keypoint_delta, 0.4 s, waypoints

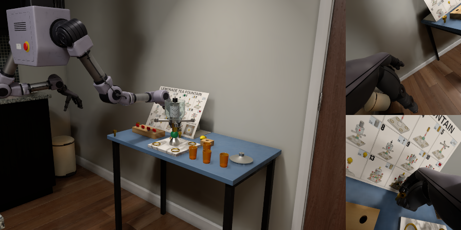R 13 491 1719, -3 100 4, 83 0 55, 14, tips 16 32 125, 22 62 125, 5 60 126, -11 40 61, -27 38 55. L -669 436 1919, 0 100 0, -65 0 -76, 96, tips 15 12 123, 26 -105 124, 5 -106 125, -16 -106 122, -40 -102 103. Base. Camera 562, 0 24 97, 100 -1 0

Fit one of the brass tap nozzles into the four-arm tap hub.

R547434470513500505484500496t501515495i499493498m500491496r500501495l500501497 L501500500 B500500500
